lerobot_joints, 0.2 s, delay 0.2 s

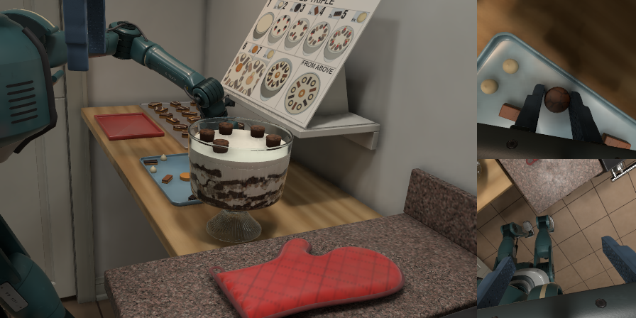R joints 159 61 -110 111 -43 116 -125, 280 -281 394, 0 1 -100, 0 -100 -1, 110. L joints 93 58 -111 100 -115 71 -88, 513 359 22, 28 25 -93, 68 -74 0, 32. Torso joints 399. Camera 391 -877 487, 12 93 -35, 99 -10 7
{"right_j1.pos": 158.8, "right_j2.pos": 60.7, "right_j3.pos": -110.3, "right_j4.pos": 110.6, "right_j5.pos": -43.4, "right_j6.pos": 115.6, "right_j7.pos": -125.0, "right_grip.pos": 100, "left_j1.pos": 93.3, "left_j2.pos": 58.1, "left_j3.pos": -110.7, "left_j4.pos": 100.1, "left_j5.pos": -114.5, "left_j6.pos": 71.3, "left_j7.pos": -88.2, "left_grip.pos": 29, "t1.pos": 399.4}

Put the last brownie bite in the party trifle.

{"right_j1.pos": 158.8, "right_j2.pos": 60.7, "right_j3.pos": -110.3, "right_j4.pos": 110.6, "right_j5.pos": -43.4, "right_j6.pos": 115.6, "right_j7.pos": -125.0, "right_grip.pos": 100, "left_j1.pos": 93.3, "left_j2.pos": 58.1, "left_j3.pos": -110.7, "left_j4.pos": 100.1, "left_j5.pos": -114.5, "left_j6.pos": 71.3, "left_j7.pos": -88.2, "left_grip.pos": 22, "t1.pos": 399.4}
